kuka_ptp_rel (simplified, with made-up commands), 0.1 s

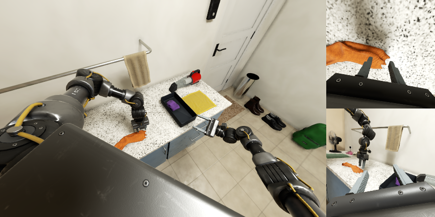R joints 41 14 -48 44 -63 48 157, 539 -10 439, 0 100 9, 93 -3 38, 70. L joints 69 45 -112 104 -61 -22 14, 388 334 311, -5 5 -100, 74 -67 -7, 46. Torso joints 938. Base. Head 25 52. Camera 118 32 1040, 56 26 -79, 42 -91 0

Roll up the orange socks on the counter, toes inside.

R: PTP_REL {A1 -0.12, A2 0.03, A3 0.19, A4 0.22, A5 -0.03, A6 -0.21, A7 0.03}
L: PTP_REL {A1 0.06, A2 -0.17, A3 0.12, A4 -0.22, A5 -0.11, A6 0.15, A7 -0.02}
